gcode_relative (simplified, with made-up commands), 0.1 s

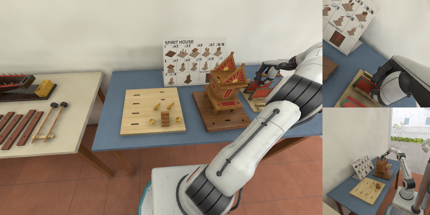R 614 -519 78, 0 1 -100, 100 1 0, 9, tips 22 51 177, 34 80 179, 9 81 178, -14 57 94, -31 55 84. Base. Head -4 51. Camera 17 149 615, 63 -4 -78, -7 -100 0

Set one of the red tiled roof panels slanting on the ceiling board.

G91 G1 X0.0 Y0.0 Z0.0 A0.0 B0.0 C0.0 S0.0
M100 (thumb) 0.1 2.1 0.0
M100 (index) 0.0 -3.0 0.0
M100 (middle) 0.0 -1.6 0.0
